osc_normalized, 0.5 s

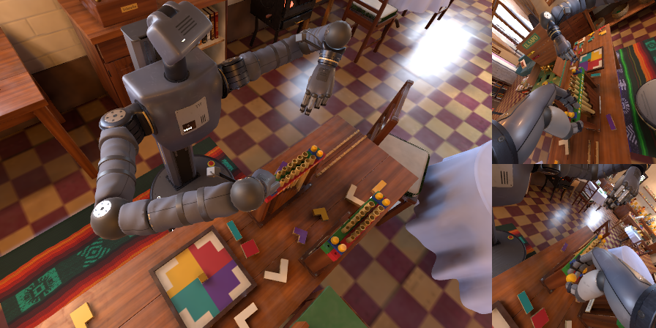R 484 -31 1035, 0 0 -100, -32 95 0, 12, tips 15 33 124, 24 60 125, 7 59 125, -10 42 56, -22 42 51. L 380 280 1121, 2 -2 -100, -49 87 -2, 25, tips 15 -27 124, 24 -67 125, 6 -67 126, -10 -40 66, -22 -38 59. Base. Camera 685 -312 1730, -36 40 -84, 65 75 8

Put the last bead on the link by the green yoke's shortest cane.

[-0.049, 0.353, -0.051, 0.000, -0.001, 0.261, 1.00, 0.000, 0.000, 0.000, 0.000, 0.000, 0.000, 0.000, 0.000, 0.000, 0.000, 0.000, 0.000, 0.000, 0.000, 0.000, 0.000, 0.000, 0.000, 0.000, 0.000, 0.000, 0.48, 0.000, 0.000, 0.000, 0.000, 0.000, 0.000, 0.000, 0.000, 0.000, 0.000, 0.000, 0.000, 0.000, 0.000, 0.000, 0.000, 0.000, 0.000]
